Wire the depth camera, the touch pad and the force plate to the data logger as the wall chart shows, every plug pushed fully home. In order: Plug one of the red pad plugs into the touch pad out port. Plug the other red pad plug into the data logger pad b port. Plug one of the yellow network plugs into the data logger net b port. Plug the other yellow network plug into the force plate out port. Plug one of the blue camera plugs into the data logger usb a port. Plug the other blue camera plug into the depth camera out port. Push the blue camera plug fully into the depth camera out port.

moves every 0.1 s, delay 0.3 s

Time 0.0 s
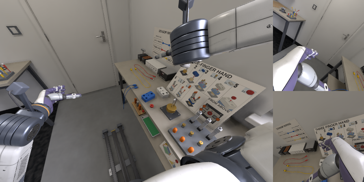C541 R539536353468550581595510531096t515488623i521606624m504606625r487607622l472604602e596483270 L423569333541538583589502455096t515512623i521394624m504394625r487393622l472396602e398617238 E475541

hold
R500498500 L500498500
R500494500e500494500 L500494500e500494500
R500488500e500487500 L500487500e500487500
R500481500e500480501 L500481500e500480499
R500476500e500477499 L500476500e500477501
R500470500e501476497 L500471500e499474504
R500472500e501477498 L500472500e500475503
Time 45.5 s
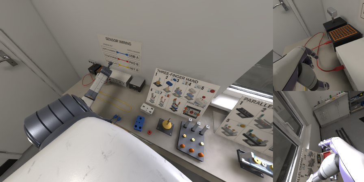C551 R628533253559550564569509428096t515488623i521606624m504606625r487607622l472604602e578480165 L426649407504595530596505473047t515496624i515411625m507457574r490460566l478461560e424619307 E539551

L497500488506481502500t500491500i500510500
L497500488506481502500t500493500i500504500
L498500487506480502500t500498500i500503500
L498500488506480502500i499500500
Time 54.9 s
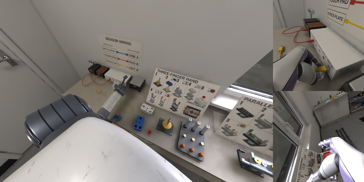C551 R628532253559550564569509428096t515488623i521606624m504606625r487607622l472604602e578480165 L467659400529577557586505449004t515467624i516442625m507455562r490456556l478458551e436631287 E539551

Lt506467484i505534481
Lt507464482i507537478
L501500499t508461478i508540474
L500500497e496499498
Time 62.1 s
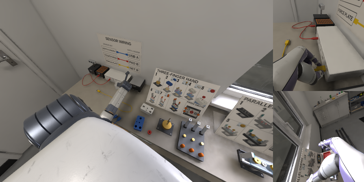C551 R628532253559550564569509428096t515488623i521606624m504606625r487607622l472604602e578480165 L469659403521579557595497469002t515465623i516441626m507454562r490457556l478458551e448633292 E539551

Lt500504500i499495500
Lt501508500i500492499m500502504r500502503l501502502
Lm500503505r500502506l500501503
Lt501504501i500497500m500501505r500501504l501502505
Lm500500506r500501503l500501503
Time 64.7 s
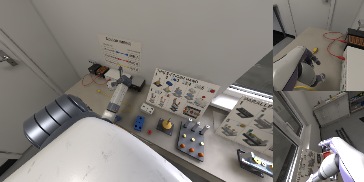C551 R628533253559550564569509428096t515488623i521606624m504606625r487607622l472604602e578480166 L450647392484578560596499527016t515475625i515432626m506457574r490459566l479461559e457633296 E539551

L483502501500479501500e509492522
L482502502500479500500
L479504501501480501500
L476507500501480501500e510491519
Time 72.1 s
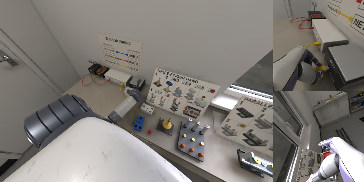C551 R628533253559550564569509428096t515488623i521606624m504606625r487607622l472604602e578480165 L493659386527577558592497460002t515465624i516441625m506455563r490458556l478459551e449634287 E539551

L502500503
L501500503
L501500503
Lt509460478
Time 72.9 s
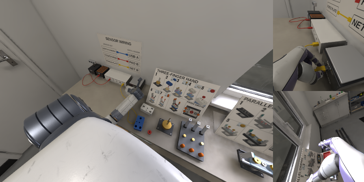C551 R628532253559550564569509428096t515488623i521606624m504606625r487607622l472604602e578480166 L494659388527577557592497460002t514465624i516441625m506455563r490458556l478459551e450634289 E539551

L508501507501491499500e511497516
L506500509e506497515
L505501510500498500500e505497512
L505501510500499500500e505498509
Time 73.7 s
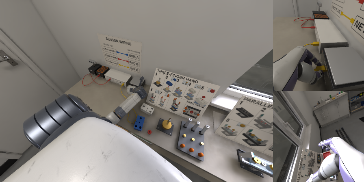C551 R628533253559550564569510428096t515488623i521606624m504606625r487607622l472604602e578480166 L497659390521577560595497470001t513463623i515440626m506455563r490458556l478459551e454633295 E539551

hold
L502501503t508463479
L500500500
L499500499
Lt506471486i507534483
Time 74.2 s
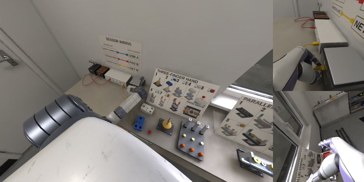C551 R628533253559550564569510428096t515488623i521606624m504606625r487607622l472604602e578480166 L497659391521577560595497470001t513463623i515439626m506455563r490458556l478459551e454633295 E539551

Lt502489496i502512496
Lt500501500i500499500
Lt500503500i500497500
Lt500504500i500495500
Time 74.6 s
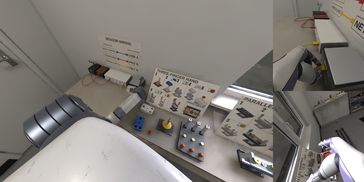C551 R628533253559550564569509428096t515488623i521606624m504606625r487607622l472604602e578479165 L496659389521577561595497470001t513463623i515440626m506455563r490458556l478459551e453633293 E539551

Lt501509500i499492499m500502503r500500503l500500503
Lt502508501i500494499m500502505r500501504l500501503
Li500498500m500501507r500500505l501502506
Li500501500m500500506r500500504l500501504
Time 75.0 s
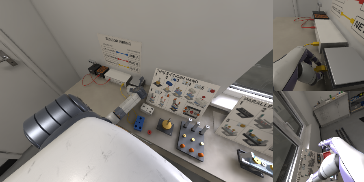C551 R628533253559550564569509428096t515488623i521606624m504606625r487607622l472604602e578479165 L496659389521577561595497470009t513469623i515434626m506456564r490458557l478459551e453633293 E539551

Lm500499506r500500504l500500503
Lm500499503l500500502
Lm500500502
Lm500500501r500500502
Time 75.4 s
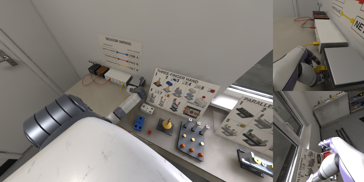C551 R628533253559550564569509428096t515488623i521606624m504606625r487607622l472604602e578480165 L496659389521577561595497470015t514475624i515431625m506457571r490458562l478460557e453633293 E539551

Lr500501501l500500501
L499495498r500501501
L497484494m500500501r500501501
L493474485
L488468475500502500500l501501501e481501488
L487471467500506501500e472500482
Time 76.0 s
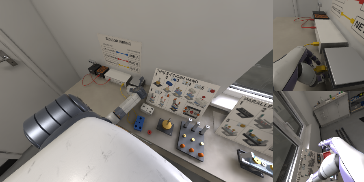C551 R628533253559550564569509428096t515488623i521606624m504606625r487607622l472604602e578479165 L496658389522577561595497470016t514475624i515432625m506457574r490459565l478460559e453633293 E539551

L490477463500511501500e466498479
L497485463499515501500e467496478
L503490466499517501500e467494481
L506492469500518502500
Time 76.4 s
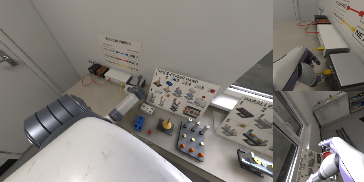C551 R628533253559550564569509428096t515488623i521606624m504606625r487607622l472604602e578480165 L492648381523577560594498467015t514475624i515432625m506457574r490460566l479461560e447633289 E539551

L506494471500518502500
L505494472500517501500
L505495474499516501500
L504495479499513501500
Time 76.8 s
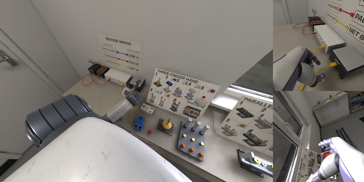C551 R628533253559550564569510428096t515488623i521606624m504606625r487607622l472604602e578480165 L493642366535578553584499445015t514475624i515432625m506457574r490460566l479461560e432630280 E539551

L503497485499510501500
L502498491500506501500
L501499496500503500500
hold
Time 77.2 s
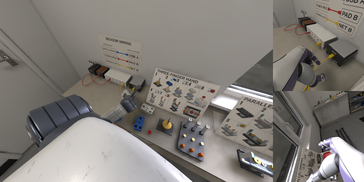C551 R628533253559550564569509428096t515488623i521606624m504606625r487607622l472604602e578480165 L495640357543579544572500430015t514475624i515432625m506457574r490460566l479461560e423627277 E539551

hold
hold
B499503503
B497513511
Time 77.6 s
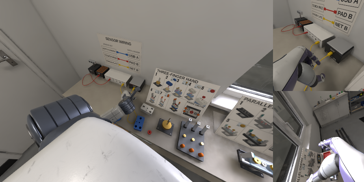C551 R628533253559550564569509428096t515488623i521606624m504606625r487607622l472604602e578480165 L496640355545579542569500427015t514475624i515432625m506457574r490460566l479461560e422626276 E539551

B494527523
B491542534
B490553542
B490560548
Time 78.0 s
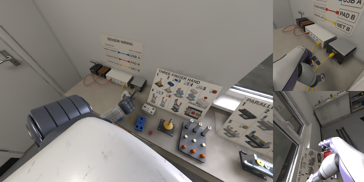C551 R628533253559550564569510429096t515488623i521606624m504606625r487607622l472604602e576480167 L495640355544579543569501428015t514475624i515432625m506457574r490460566l479461560e420626278 E539551

B492561550
B495559548
B497553543
B499542534
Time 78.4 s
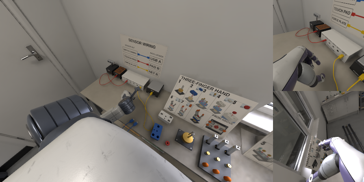C551 R628532253559550563569509428096t515488623i521606624m504606625r487607622l472604602e579479165 L496640355545579542569500427015t514475624i515432625m506457574r490460566l479461560e423626276 E539551

B500529524
B500514512
hold
hold
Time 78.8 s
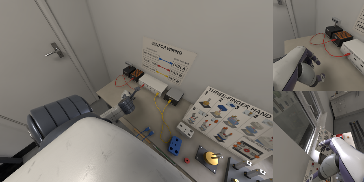C551 R628532253559550563569509428096t515488623i521606624m504606625r487607622l472604602e580479163 L496640354545579542569499427015t514475624i515432625m506457574r490460566l479461560e425626275 E539551

hold
hold
hold
hold
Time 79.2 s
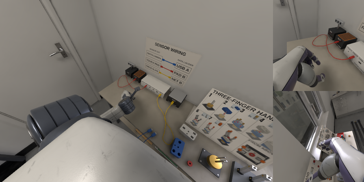C551 R628533253559550564569510428096t515488623i521606624m504606625r487607622l472604602e577480166 L495640355544579543569500428015t514475624i515432625m506457574r490460566l479461560e421626277 E539551

hold
hold
hold
hold
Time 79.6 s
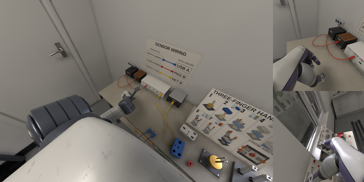C551 R628533253559550564569509428096t515488623i521606624m504606625r487607622l472604602e578480165 L496640355545579542569500428015t514475624i515432625m506457574r490460566l479461560e422626276 E539551

hold
E495500
E478500
E456499
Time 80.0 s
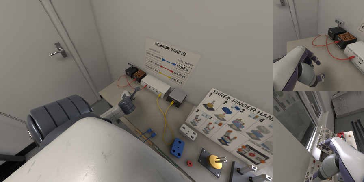C551 R628533253559550564569509428096t515488623i521606624m504606625r487607622l472604602e578480165 L496640355545579542569500428015t514475624i515432625m506457574r490460566l479461560e422626276 E539551

E443499
E452499
hold
hold
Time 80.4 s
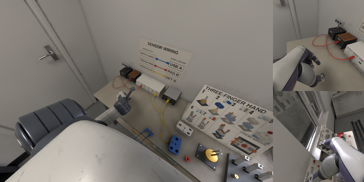C551 R625533266552550569576510436096t515488623i521606624m504606625r487607622l472604602e584480173 L483640354540579547576500435015t514475624i515432625m506457574r490460566l479461560e418626268 E533551

hold
hold
hold
hold
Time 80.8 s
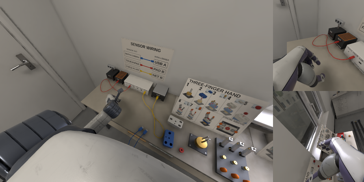C551 R620533282542550576584509447096t515488623i521606624m504606625r487607622l472604602e592480185 L467640350533579552584500446015t514475624i515432625m506457574r490460566l479461560e414626257 E525550

L507502489500502500500
L515505476500504500500
L525507461501507499500e499496473
L530508454501508499500e498494470
L533510449501509499500e498492468
L533510448501509499500e500492468
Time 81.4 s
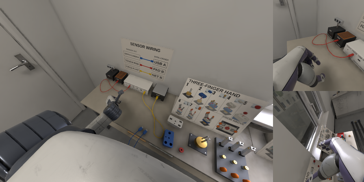C551 R620533282542550576584509447096t515488623i521606624m504606625r487607622l472604602e592480185 L471641344535579551582500443015t514475624i515432625m506457574r490460566l479461560e414626251 E525550

L533510449501510499500e500492469
L533510449500510499500e502491471
L532512450500509499500e502491473
L532514451500508499500e503491476
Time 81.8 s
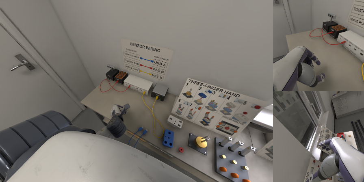C551 R620533282542550576584509447096t515488623i521606624m504606625r487607622l472604602e592480185 L481644328541578548576500435015t514475624i515432625m506457574r490460566l479461560e414624242 E525550

L528516456501507499500e504493480
L524516463501506499500e504495485
L518515472500505500500
L513511481
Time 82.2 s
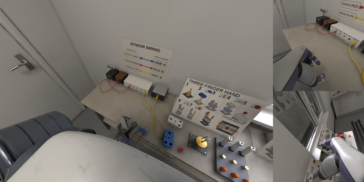C551 R620533282542550576584509447096t515488623i521606624m504606625r487607622l472604602e592480185 L494649308547577543568500427015t514475624i515432625m506457574r490460566l479461560e415621231 E525550

L507507489499502500500
L503503495500501499500
hold
hold
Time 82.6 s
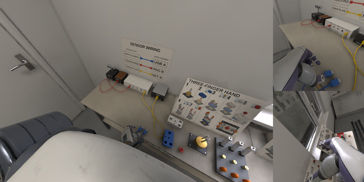C551 R620533282542550576584509447096t515488623i521606624m504606625r487607622l472604602e592480185 L502654296549577541563500423015t514475624i515432625m506457574r490460566l479461560e417619226 E525550

hold
L501504504
L502509507
L504515510
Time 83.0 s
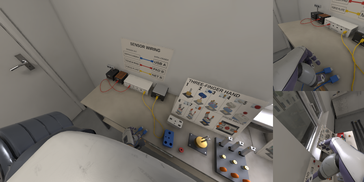C551 R620533282542550576584509447096t515488623i521606624m504606625r487607622l472604602e592480185 L503655295550576540563500422015t514475624i515432625m506457574r490460566l479461560e417619226 E525550

L504518512
L505519513
L506519512
L507516509
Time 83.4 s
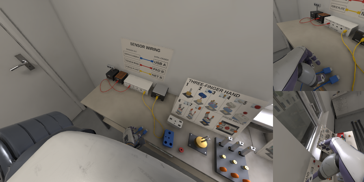C551 R620533282542550576584509447096t515488623i521606624m504606625r487607622l472604602e592480185 L503659298550576540563500422015t514475624i515432625m506457574r490460566l479461560e418621228 E525550

L507513507
L506509505
L504505504e503504507
L502502502
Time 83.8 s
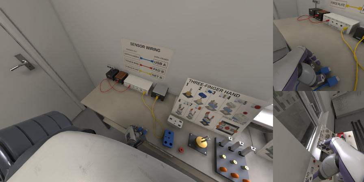C551 R620533282542550576584509447096t515488623i521606624m504606625r487607622l472604602e592480185 L506665302550576540563500422015t514475624i515432625m506457574r490460566l479461560e422624231 E525550

hold
hold
hold
L500500500500501501500t500496500i500505500
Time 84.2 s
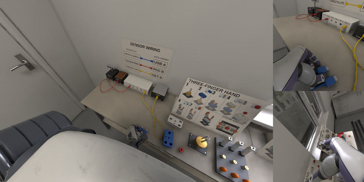C551 R620533282542550576584509447096t515488623i521606624m504606625r487607622l472604602e592480185 L507667303550576540563500422015t515475624i515432625m506457574r490460566l479461560e422625233 E525550

hold
Lt500496500i500505500
Lt499496500i500505500
Lt499496500i500505500
Li501505500
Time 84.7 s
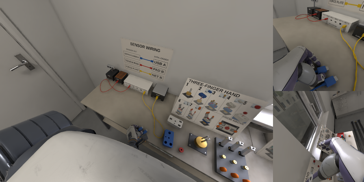C551 R620533282542550576584509447096t515488623i521606624m504606625r487607622l472604602e592480185 L507667303550577540562500421010t515472624i515436625m506457574r490460566l479461560e422625233 E525550

Lt500493498i501508498m500500499l500500499
L500500500t502476491i504523490m500500497r500500498l500500498
L500498500t504463482i507535480r500500497l501500497
L500493501t503471487i505527486m500500497
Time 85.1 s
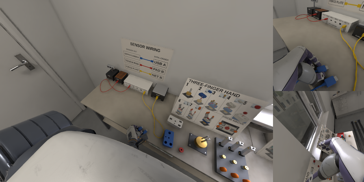C551 R620533282542550576584509447096t515488623i521606624m504606625r487607622l472604602e592480185 L507667303550577540562500421007t515470625i516439626m506457574r490460566l479461560e422625233 E525550

L498483504500499499500t502480493i503519492m500500497r500500497l501499497
L493475509500498500500t502482494i503518493m500500497r500500497
L484472522500496500500m500500497l500500498
L476475536500494500500m500500497r500500497l500500498e494503514
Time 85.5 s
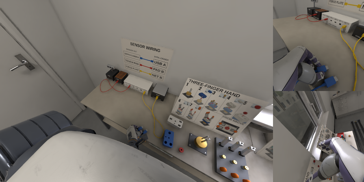C551 R620533282542550576584509447096t515488623i521606624m504606625r487607622l472604602e592480185 L507666303550577540562500421004t515468624i517440625m507457571r490460563l479461557e422625232 E525550

L472483548500492500500e495506523
L472490553500492500500m500500497r500499497l500499498e499508527
L474495554500491500500e503509527
L475496553500491500500t504479492i503520491m500500497l500499498e505510528
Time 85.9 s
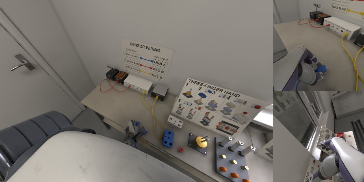C551 R620533282542550576584510447096t515488623i521606624m504606625r487607622l472604602e592480185 L501656313548577543566500425005t515468624i517440625m507456567r491460560l479461554e420625237 E525550

L475497553500490500500t503481493i502519492m500499498r499499498e506509530
L475497555500490500500t503482494i502518493m500499498l500499499e507508532
L475497555500490501500t503477491i503522490m500499499r499499499e508507533
L477498554500491501500t503479493i504520492r500498499l500499499e509507534
